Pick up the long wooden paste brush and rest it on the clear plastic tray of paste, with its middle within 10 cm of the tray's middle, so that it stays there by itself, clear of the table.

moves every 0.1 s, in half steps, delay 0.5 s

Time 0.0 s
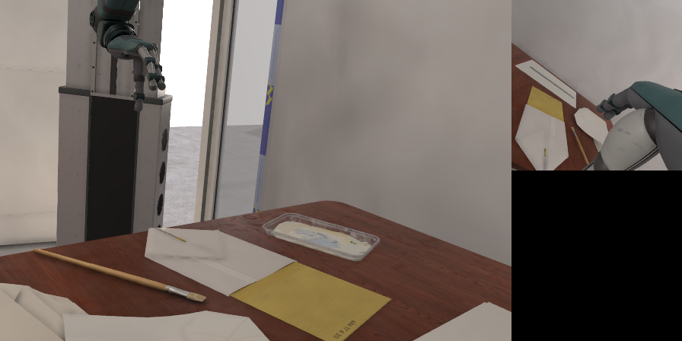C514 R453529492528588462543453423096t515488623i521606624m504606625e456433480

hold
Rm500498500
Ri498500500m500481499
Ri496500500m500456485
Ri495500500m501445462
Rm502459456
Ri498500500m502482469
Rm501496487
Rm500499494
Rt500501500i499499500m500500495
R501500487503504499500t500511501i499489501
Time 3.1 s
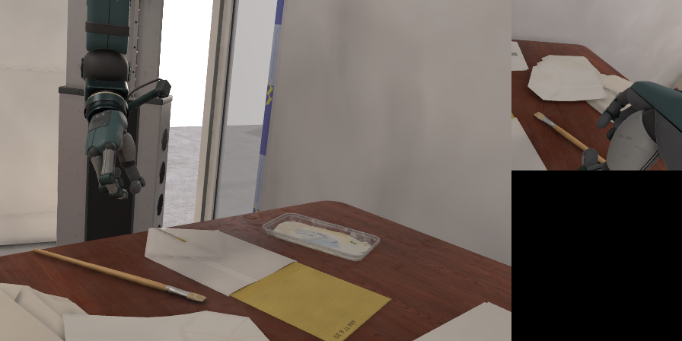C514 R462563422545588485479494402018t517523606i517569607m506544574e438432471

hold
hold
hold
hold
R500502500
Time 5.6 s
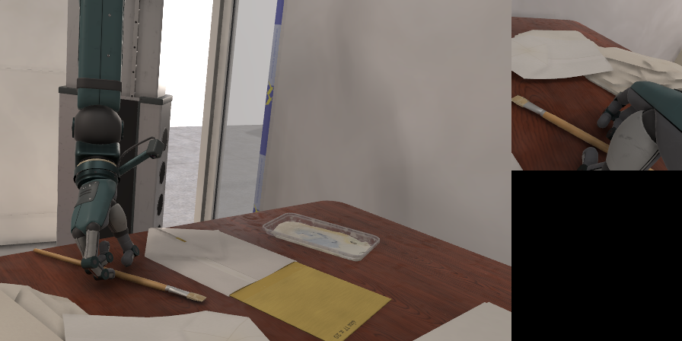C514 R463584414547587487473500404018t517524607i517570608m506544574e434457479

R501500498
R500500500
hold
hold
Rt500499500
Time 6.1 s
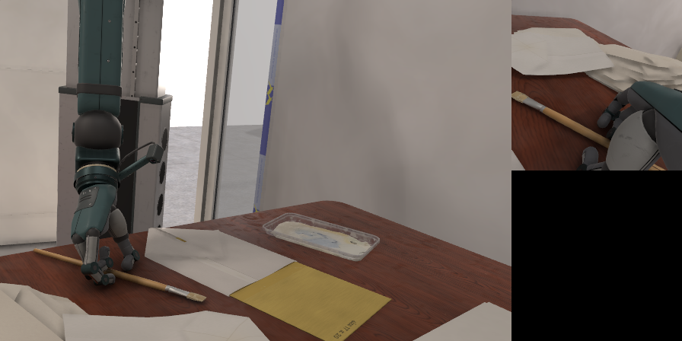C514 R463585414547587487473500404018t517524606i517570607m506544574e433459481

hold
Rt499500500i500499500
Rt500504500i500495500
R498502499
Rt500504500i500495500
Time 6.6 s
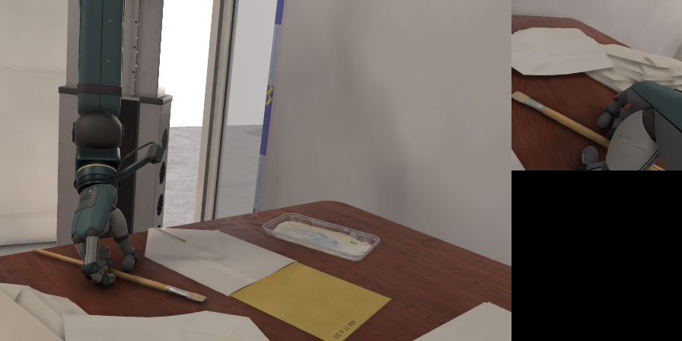C514 R463585414547587487473500404018t517524606i517570608m506544574e433459480

R500502500i501495500
Rt500502500i501495500
Rt499497500i500495500
Ri500495500
Ri500495500
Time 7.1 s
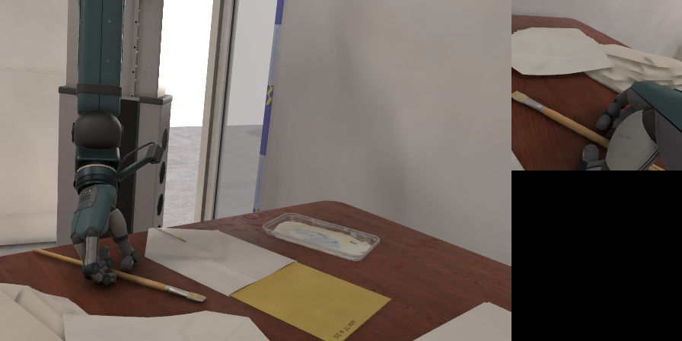C514 R463585414547587487472500404012t518527606i517566608m506543574e433459480

Ri501495500
Ri501495500
Ri501495500
Ri500495500
Rt500501500i500499499
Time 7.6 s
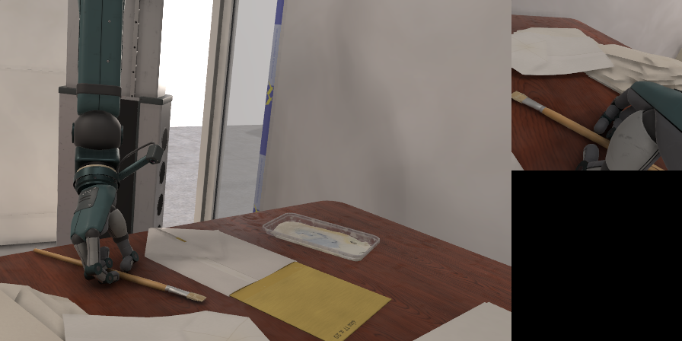C514 R463585414547587487472500404010t517526606i518558608m506543574e433459480

Rt500504500i500498498m500500498
Rt500507499i501496497m500500497
Rm500500497
Rt500505499i501496499m500500497
Rt500503499m500500497
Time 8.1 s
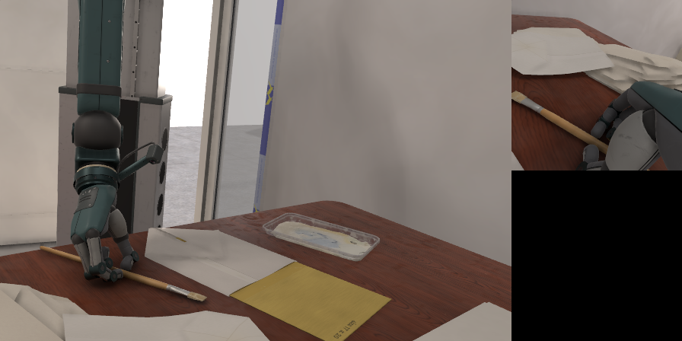C514 R463585414547587487472500404006t517526606i519552608m506543574e433459480

Ri501494497m500500497
Rm500500497
R500496500m500500497
R500490500m500500497
R502478501t499501499m500500497
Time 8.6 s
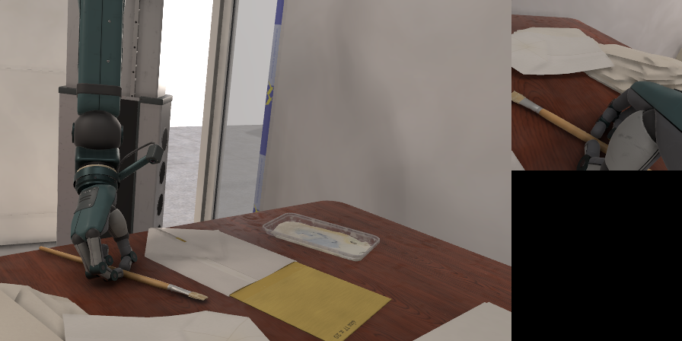C514 R463585414547587487472500404000t518532606i520552608m506544569e433459480

R506466502t499499499i500496497m500501498
R509454504500498500500i500497498m500501500
R515446510500496500500m500500502
R520448514500496500500
R524458516502494501500
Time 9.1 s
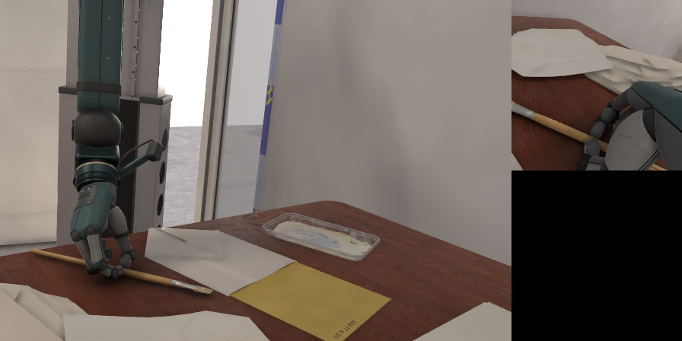C514 R463583414547587487472500404000t519532606i520551608m506544564e434456479

R518472514t499502499i500497498
Rt499500500i500498499
R504498501t499501500i500497499
Rt500501500m500500501
Ri501497498
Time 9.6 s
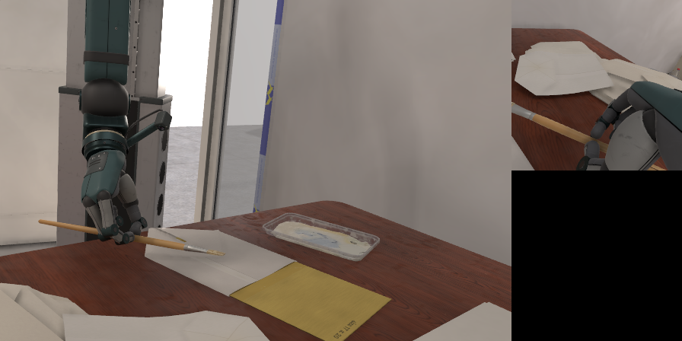C514 R466570417547587488476500403002t518531606i520551607m506544566e438441473

hold
R503498503
R513490510500496500500
R531482520500492500500
R549476534500488500500
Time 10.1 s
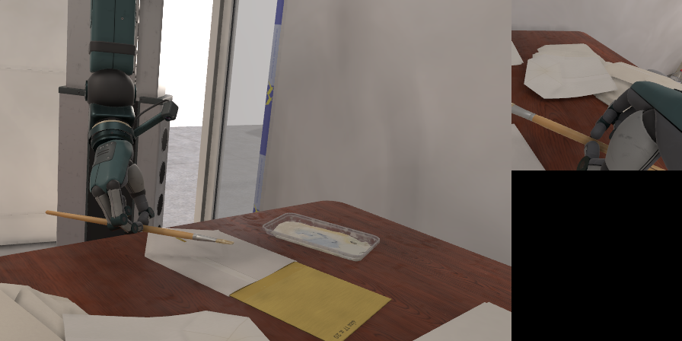C514 R468569417548587489476501403001t518531607i519551608m506544566e439439473

R564474546500484500500
R576476553500482500500
R583476558500480500500
R586482561500478500500t499502499i500497498
R589484563501478498500
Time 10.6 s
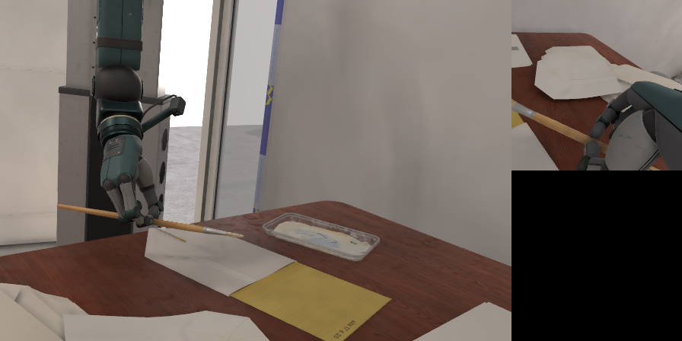C514 R474565422548587491481500402001t518531607i520550607m506544566e443435473

R589488563501478498500i500496498
R588490562501478498500t500502499
R588494562500478500500i501495497
R589496563500478500500t500503498m500501499
R589500563501478498500
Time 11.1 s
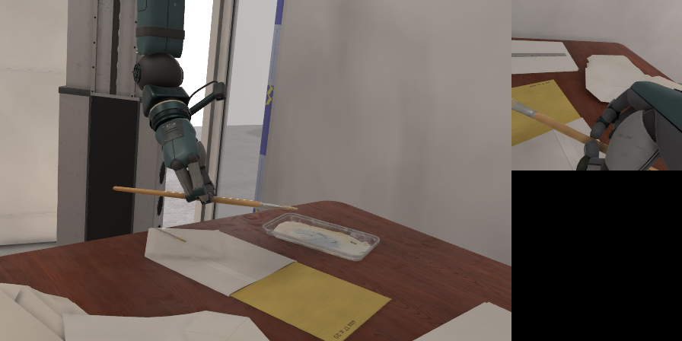C514 R494560437549587500500500400001t518531607i519551607m506544566e457429479

R588502562501480498500t499502498i501496497m500500499
R588504562501480498500i501495497
R584508560500480500500t499503498i501494496m500500499
R573512554500482500500t500502499i501495497
R562514545500486500500
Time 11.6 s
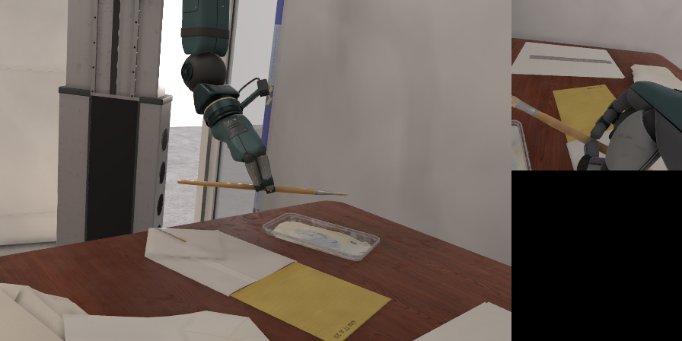C514 R517559453548587509519500402001t518532607i519551608m506545566e470428489

R547512533501490498500
R531510525501494498500t499501498m500500501
R516504513i501496497
R505502504500498500500m500499502
hold
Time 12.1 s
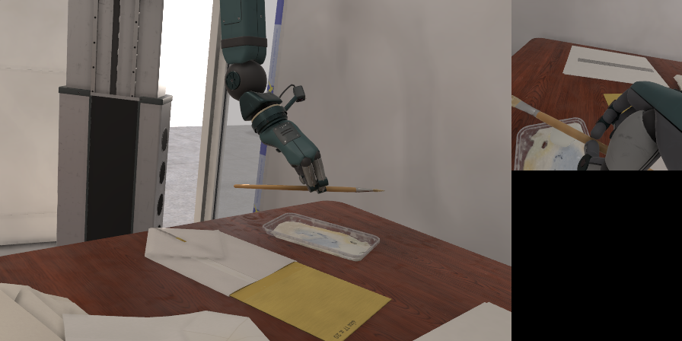C514 R537561467546587517535500406001t518532607i519551608m506545565e479433500

hold
R499500502
R499510502e500510500
R500526500e500526500
R500542500e500542500
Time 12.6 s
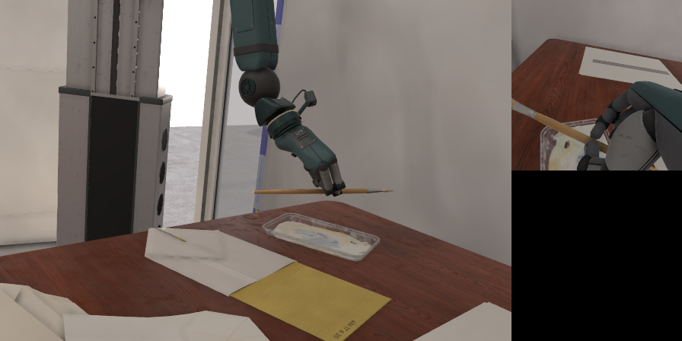C514 R542563470545587518538500407001t518531607i520551608m506544567e480435503

R500550500e497552501
R500548500e497548501
R500542500e500544500
R498542499e500544500
R499536497e500536500
R500524500e503522497
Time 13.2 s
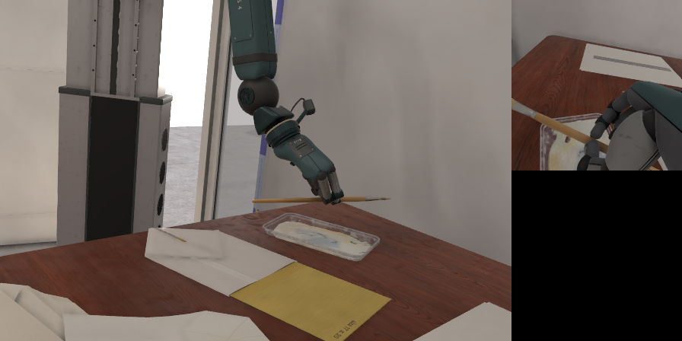C514 R542569470545587519538500407001t518531607i520551608m506544567e479444503

hold
R500500500
hold
hold
hold
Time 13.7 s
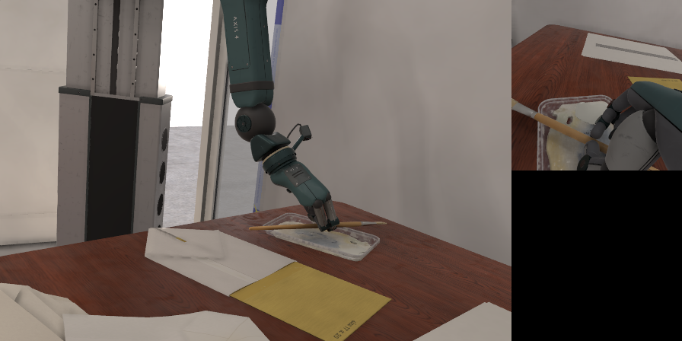C514 R542581470545587518538500407001t518531607i520551608m506544567e480454503

Rt500501500i500498499
R500502500t500501500i500499500
Rt500498500i500502500
R500498500t500495500i500504500
R500488500t499490500i499515500m500500502
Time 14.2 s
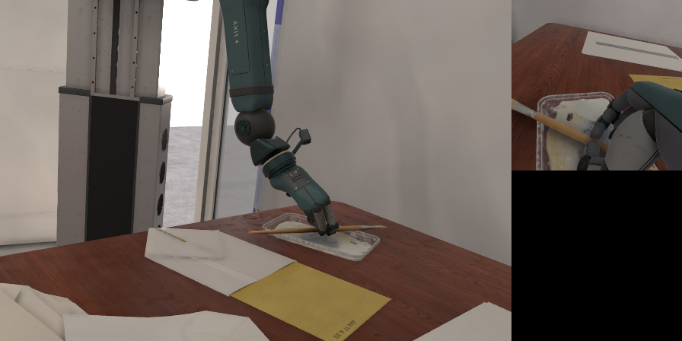C514 R542581470545587518538500407001t518531607i520551607m506544567e480454503

R497476501t497484504i497525500m500500504
R495460502t498489502m500500505
R489446506t498495499m500500505
R480432514
R469424520t500500498i499501500m500500502
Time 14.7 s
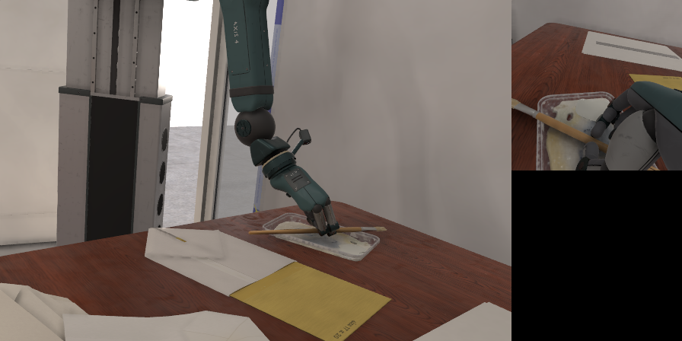C514 R542580470545587518538500407009t518526607i519557608m506544567e480453503

R457424528
R448434534
R454452531502500501500
R465468525
R479484515
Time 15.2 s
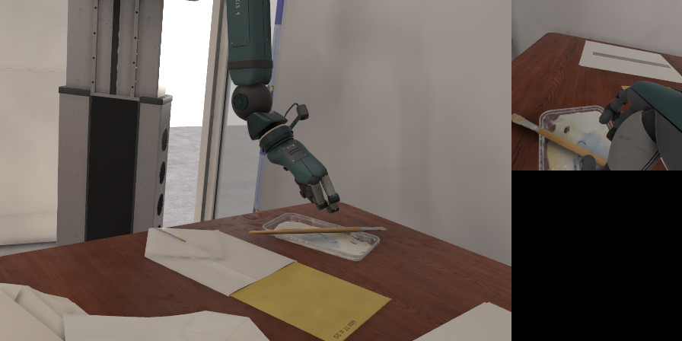C514 R537565473546587518538500407029t515516607i516577608m506543573e482436501

R493496506500500500500
hold
hold
R499500502
hold
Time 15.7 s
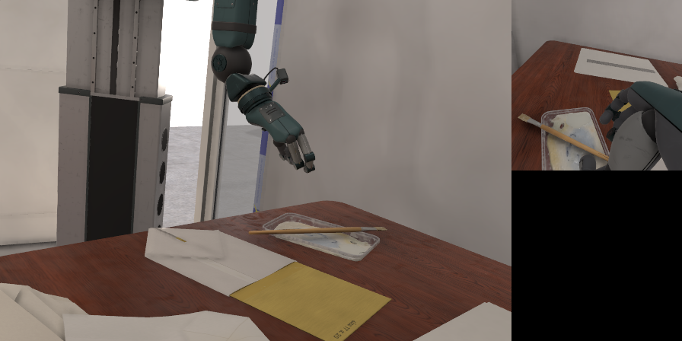C514 R527553479545587518537500407029t516516607i516577608m506543574e481422501

hold
hold
hold
hold
hold
hold
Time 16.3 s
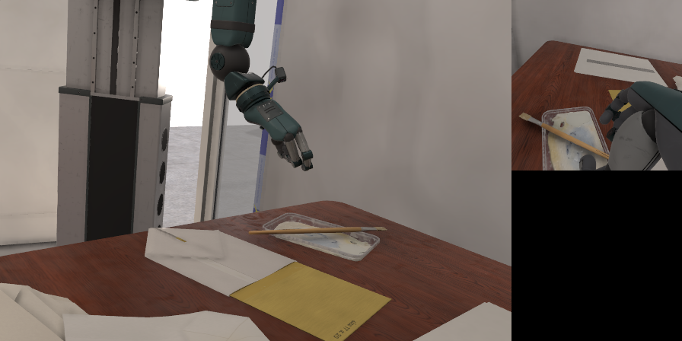C514 R527553479545587518537500407029t516516607i516577608m506543574e481422501

hold
hold
hold
hold
hold
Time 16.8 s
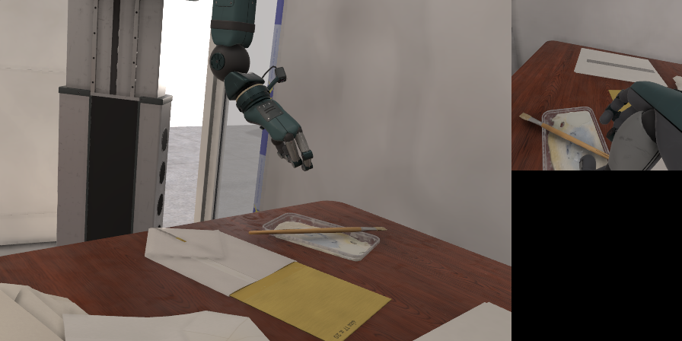C514 R527554479545587518537500407029t516516607i516577608m506543574e481422501

hold
